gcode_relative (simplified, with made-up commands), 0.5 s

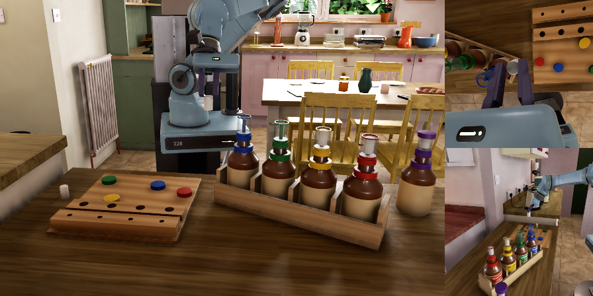R 607 11 290, 56 -10 -83, -15 -99 2, 19. Base. Camera 1453 -63 464, -93 13 -35, 13 99 1

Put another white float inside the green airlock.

G91 G1 X12.8 Y112.9 Z1.7 A0.2 B-0.1 C11.6 S16.3
